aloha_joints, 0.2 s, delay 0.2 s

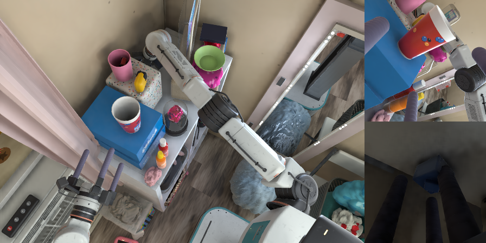R joints 110 8 -41 37 69 -69 87, 871 -505 24, 42 -1 -91, -88 25 -41, 45. L joints 117 49 74 100 9 -31 0, 658 -9 295, 26 -96 -11, -37 -20 91, 116. Torso joints 824. Camera 375 87 1094, 16 -36 -92, -88 -48 4
[2.049, 0.855, 1.289, 1.753, 0.161, -0.543, -0.006, 1.00, 1.925, 0.146, -0.721, 0.650, 1.209, -1.197, 1.520, 0.38, 0.824]

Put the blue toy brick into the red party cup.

[2.049, 0.855, 1.289, 1.754, 0.161, -0.543, -0.006, 1.00, 1.931, 0.144, -0.724, 0.649, 1.204, -1.204, 1.526, 0.04, 0.824]
